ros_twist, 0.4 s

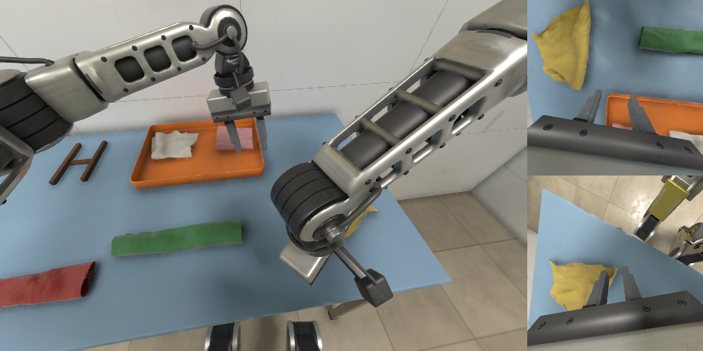R 249 -105 76, 8 -29 -95, -73 63 -26, 24. L 464 28 152, -12 -16 -98, 1 99 -17, 47. Base. Head 0 49. Camera 118 0 443, 66 0 -75, 0 -100 0

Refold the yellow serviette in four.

right_twist: {linear: {x: 0.017, y: -0.041, z: 0.051}, angular: {x: 0.25, y: 0.21, z: 0.38}}
right_gripper: {position: 0.024}
left_twist: {linear: {x: 0.000, y: 0.000, z: 0.000}, angular: {x: 0.00, y: 0.00, z: 0.00}}
left_gripper: {position: 0.047}
cmd_vel: {linear: {x: 0.000, y: 0.000}, angular: {z: 0.000}}
head: {pan: 0.00, tilt: 0.00}
